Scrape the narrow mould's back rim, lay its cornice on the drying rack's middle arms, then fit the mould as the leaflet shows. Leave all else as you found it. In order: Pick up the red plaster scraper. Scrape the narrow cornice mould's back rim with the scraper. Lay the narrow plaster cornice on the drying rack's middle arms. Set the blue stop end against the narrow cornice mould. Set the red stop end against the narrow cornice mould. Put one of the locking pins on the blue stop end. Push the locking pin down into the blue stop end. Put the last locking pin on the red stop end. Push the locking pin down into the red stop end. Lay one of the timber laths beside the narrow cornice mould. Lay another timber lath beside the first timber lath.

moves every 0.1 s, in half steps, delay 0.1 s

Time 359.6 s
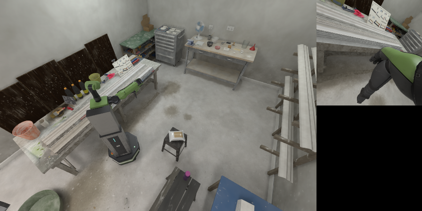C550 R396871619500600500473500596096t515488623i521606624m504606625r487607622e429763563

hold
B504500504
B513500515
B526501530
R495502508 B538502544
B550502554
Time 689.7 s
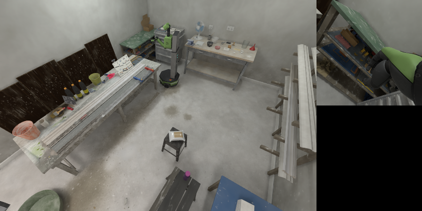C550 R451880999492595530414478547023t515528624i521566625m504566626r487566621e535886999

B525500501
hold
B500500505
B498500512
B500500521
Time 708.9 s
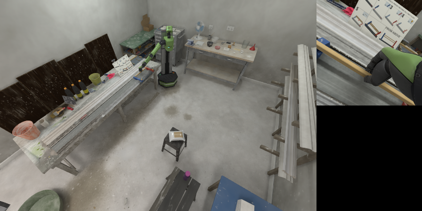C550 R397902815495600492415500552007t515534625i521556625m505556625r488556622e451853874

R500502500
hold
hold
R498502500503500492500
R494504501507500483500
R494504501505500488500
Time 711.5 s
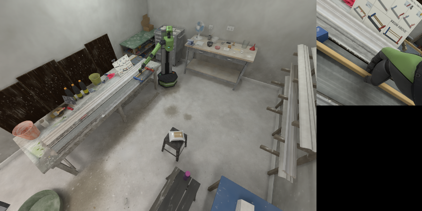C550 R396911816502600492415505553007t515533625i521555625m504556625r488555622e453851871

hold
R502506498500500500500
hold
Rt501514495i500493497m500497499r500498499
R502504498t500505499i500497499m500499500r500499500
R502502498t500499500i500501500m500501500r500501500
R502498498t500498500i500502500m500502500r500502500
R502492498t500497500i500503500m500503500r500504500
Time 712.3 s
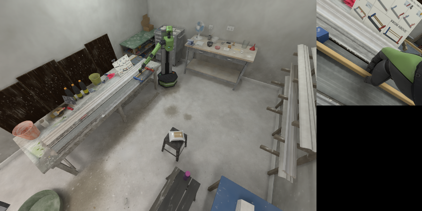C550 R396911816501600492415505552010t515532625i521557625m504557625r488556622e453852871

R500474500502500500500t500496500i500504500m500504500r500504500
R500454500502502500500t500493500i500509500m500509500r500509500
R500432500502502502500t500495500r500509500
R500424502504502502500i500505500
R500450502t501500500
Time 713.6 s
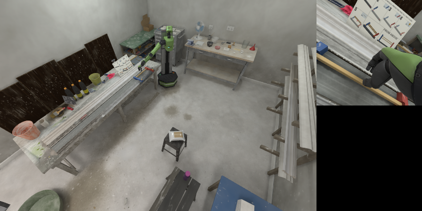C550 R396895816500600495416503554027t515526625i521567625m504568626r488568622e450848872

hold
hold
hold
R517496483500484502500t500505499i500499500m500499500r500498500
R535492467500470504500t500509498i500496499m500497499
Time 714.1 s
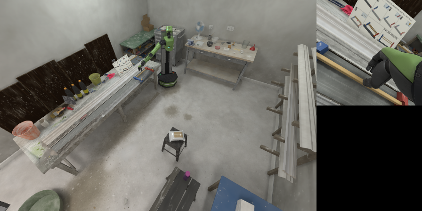C550 R396895815500600495415503552026t515526625i521567625m504568626r488568622e450848872

R545490462501464506500t500503500i500499500m500499500
R545490466501464506500t500498500m500499500
R547492468500466504500t500496501i500501501
R552492470500466504500
R554492471501466506500
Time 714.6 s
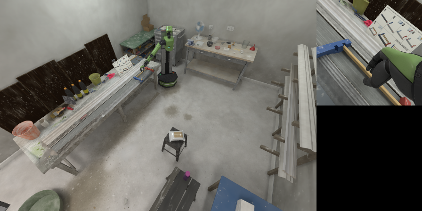C550 R409892806497600494402499521022t515529624i521566626m504566625r488566622e452855875

R554492475501466506500
R554492477500464504500
R554490479500464504500
R557490481501466506500
R557490485501466506500
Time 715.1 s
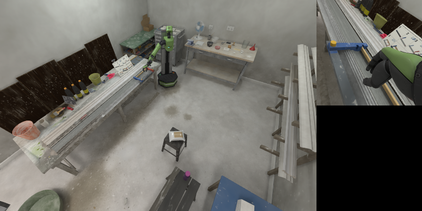C550 R424890800494600493401493488023t515528625i521566626m504566625r488566622e454861879

R559490485501466506500
R559490487501466506500
R559488489501466506500
R561490491501466506500
R562488493501466506500
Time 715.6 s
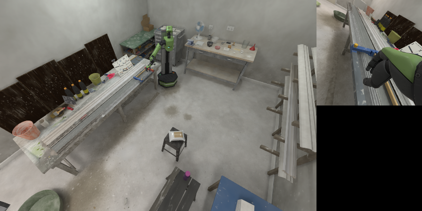C550 R439887797490599491411488456023t515528625i521566626m504566625r488566622e456866882

R562488495501466508500
R564490497501464508500
R564490499501466508500
R566492500503466508500
R566492502503466508500
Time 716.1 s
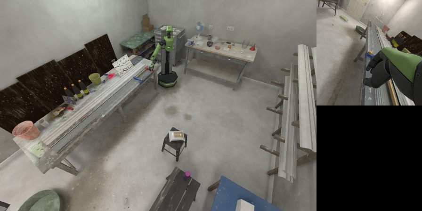C550 R456884797487598488431482430023t515528625i521566626m504566625r488566622e459871885

R567492504501466508500
R567494506501466508500
R569496508503466508500
R569494510503466508500
R567496512503466508500
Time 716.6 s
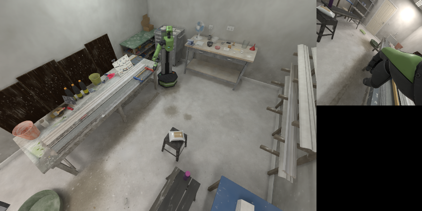C550 R474882799483597485460479411023t515528625i521566626m504566625r488566622e466877887

R569496514503466510500
R570496516503466510500
R568498516503466510500
R568496518501466510500
R564494519499470508500
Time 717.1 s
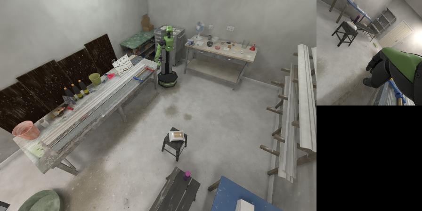C550 R492880803479596480493478403023t515528625i521566626m504566625r488566622e477884889

R539496511500482504500
hold
hold
R502500500500500500500
hold
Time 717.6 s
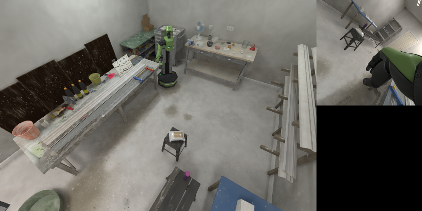C550 R499880805478595478504478402023t515528625i521566626m504566625r488566622e483886890

R500500500
B500500495
B499500486
B498500474
R498498502 B497500464
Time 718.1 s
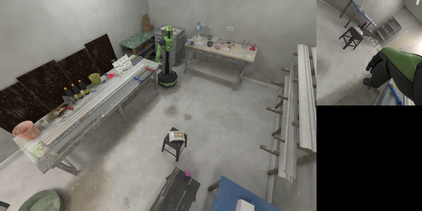C550 R495880807478595478502478402023t515528625i521566626m504566625r488566622e482886891

B497500455
R498500502 B496500447
B496500439
B495500433
B495500428
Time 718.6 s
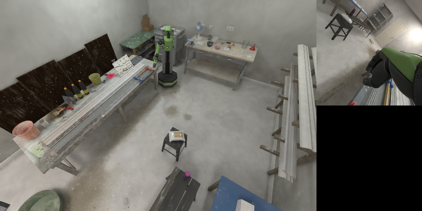C550 R467880821474595483482478404023t515528625i521566626m504566625r488566622e471886905

B495500424
B495500422
B494500421
B494500422
B495500424
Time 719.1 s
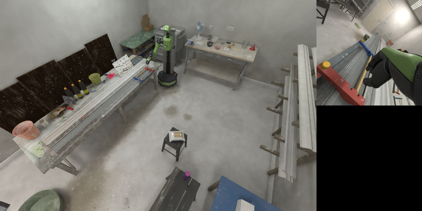C550 R432880852470595491455478413023t515528625i521566626m504566625r488566622e461886930

B495500427
B495500432
B495500438
B496500445
B497500453
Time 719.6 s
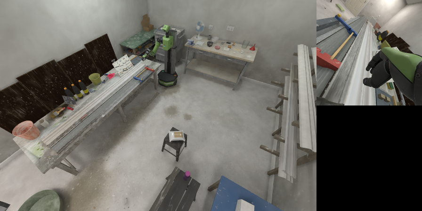C550 R410880887469595499435478428023t515528625i521566626m504566625r488566622e458886956

B497500463
R500500498 B498500473
B499500483
R500500498
R500500498
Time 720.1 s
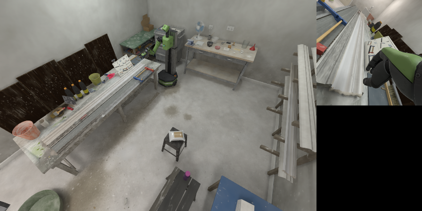C550 R404880903469595503427478435023t515528625i521566626m504566625r488566622e459886968

hold
hold
hold
R467504513498514498500
R434508526494530495500
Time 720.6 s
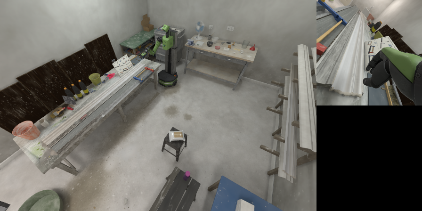C550 R403880903469595503426478436023t515528625i521566626m504566625r488566622e459886968

R420510533492534495500
R421510537494534495500
R423508541494534497500
R425508542492534497500
R426510546492534497500
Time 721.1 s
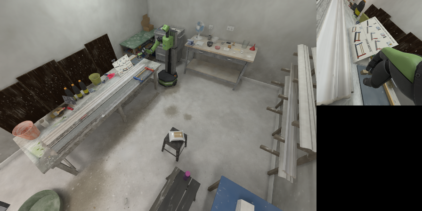C550 R382883912476597505409479464023t515528625i521566626m504566625r488566622e449879973

R426510550494534497500
R428512554494534497500
R430510556494534497500
R433510560494534497500
R435508564494536497500
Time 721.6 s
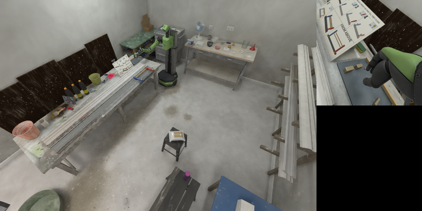C550 R362886925482598506402482497023t515528625i521566626m504566625r488566622e440872976

R439508565494534495500
R442506569496534496500
R444506573496534496500
R446508577496534496500
R451510580496534496500
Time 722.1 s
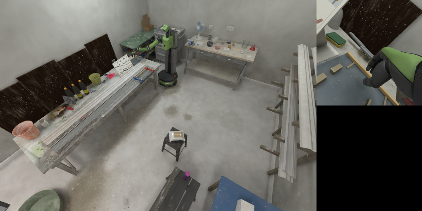C550 R345889944489599505406488531023t515528625i521566626m504566625r488566622e433863977

R457512584494534497500
R461514590494534497500
R471514585496532496500
R484508553498520498500
hold
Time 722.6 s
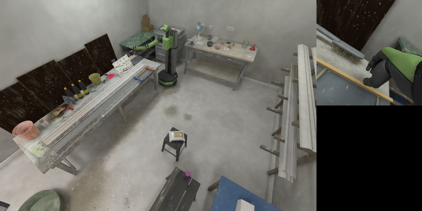C550 R335893966495600502419495558023t515528625i521566626m504566625r488566622e427853978

hold
hold
R500500500500500500500
hold
R496512496498498500500
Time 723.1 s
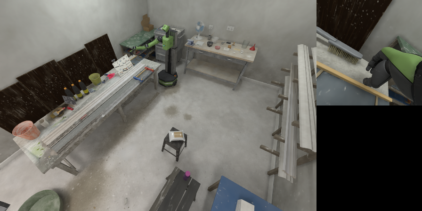C550 R334893966495600502420495559023t515528625i521566626m504566625r488566622e426853978

R489534491496496498500
R487552485494494497500
R487556483492494499500
R493552487492494501500
R498546494
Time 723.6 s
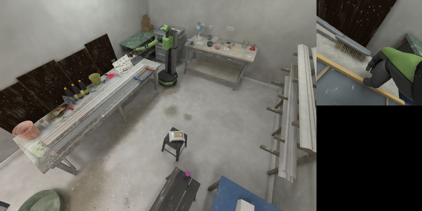C550 R332904963496600496417499556023t515528625i521566626m504566625r488566622e426852973

R500542498496500502500
R500534500496500502500
R500524500496500502500
R500516500
R500510500
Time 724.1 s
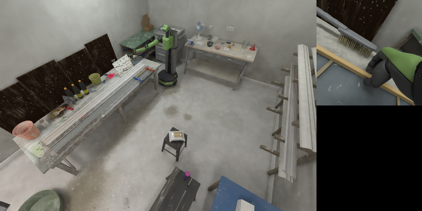C550 R331913963495600493416500555023t515528625i521566626m504566625r488566622e426852971

R500504500
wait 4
R500500502
hold
hold
hold
R500498500t500506500i500493500m500495500r500494500
hold
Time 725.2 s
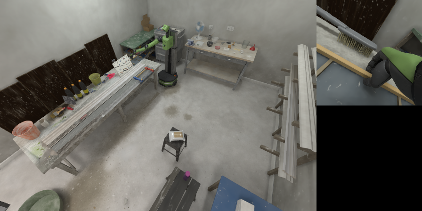C550 R331914963495600492416500555022t515528625i521566626m504565625r488566622e426852970

Rt500506500i500493500m500495500r500494500
Rt500505500i500493500m500495500r500494500
R500500500t500505500i500493500m500495500r500494500
Rt500500499i500498499m500495500r500494500
Rt500506498i500494498m500499499r500498499
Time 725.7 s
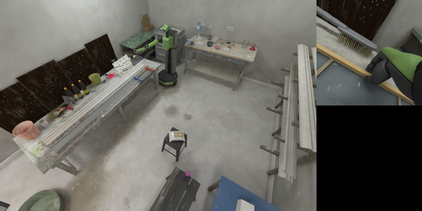C550 R331914963495600492416500555009t515533626i521557627m504558626r488557622e426852970

Rt501514496i500492497m500499499r500498499
Rt502521493i499489496m500498498r500498499
Rt502522492i499488495m500496498
R500494500t501521493i499487495
R500482498502500498500t501520493r501496499
R500460496504500498500
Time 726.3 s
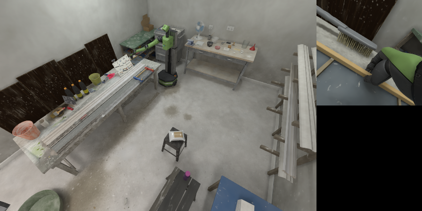C550 R331914963495600492416500555007t516535625i522557626m504557625r487556622e426852970

R500438496506500499500
R502432500506500498500
R502436500506500498500
R500454498
R500478500
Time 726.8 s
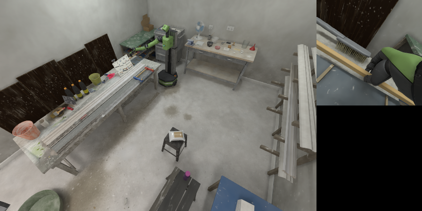C550 R331899963497600497416499555007t516535625i522556626m504557625r488556622e425851973

hold
hold
R526474496510496499500
R555448491520492500500
R575442484522488500500
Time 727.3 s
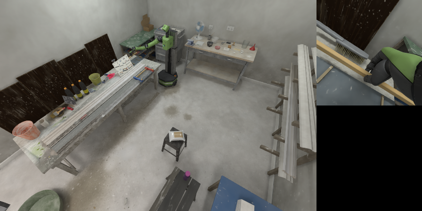C550 R333894962497600501416497554007t516535625i522556626m504557625r488556622e426852975

R582446473520486500500
R585454461516482501500
R584460451512478501500
R581466441508472501500
R575470432504468502500r500496498
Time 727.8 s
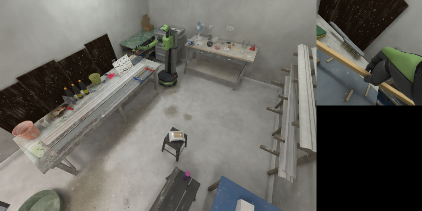C550 R355880955493598517409486539007t516535625i522556626m504557625r488555622e432861986

R566476426500466502500
R558482425498466502500
R554488425496466502500
R550492426496464502500
R548498430498464502500
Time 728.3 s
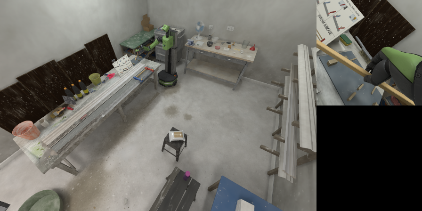C550 R373874936484598514402483509007t516535625i522557626m504556625r487555622e438868983

R548502432498464502500
R549504436500464502500
R549506440502464502500
R549512444502464504500
R550514448502464504500
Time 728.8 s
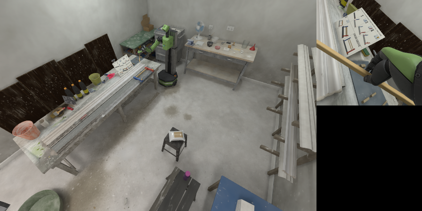C550 R386875919478597507405480475007t516535625i522557626m504556625r487555622e445876976

R552514451504464504500
R552514451506464503500
R548514454506466505500
R549512458506466505500
R536508471504476504500
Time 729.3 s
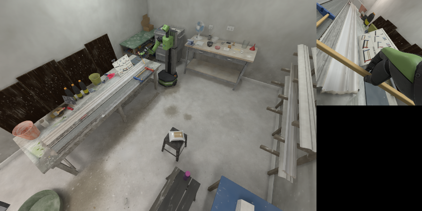C550 R399878906471596504420478444007t516535625i522557626m504556625r487555622e455884970

hold
hold
hold
hold
B500500503
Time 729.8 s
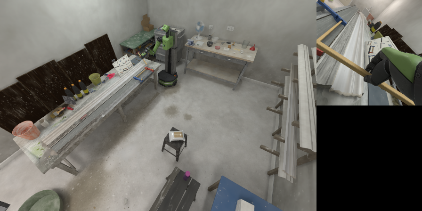C550 R404879902469595502427478435007t516535625i522557626m504556625r487555622e459886967

Rt500519493i498486495m501497499r501496498 B500500510
B501500520
R502500498 B502500530
B502500540
B502500548
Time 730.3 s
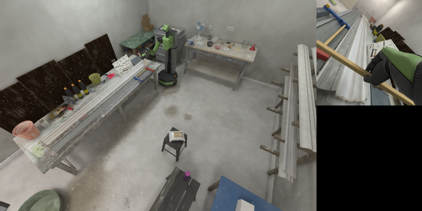C550 R407879894469595501430478432007t516535625i521556626m505556625r488554621e459886962

R500498500 B502500555
R500498498 B502500562
B502500567
B503500572
R502500500 B503500576
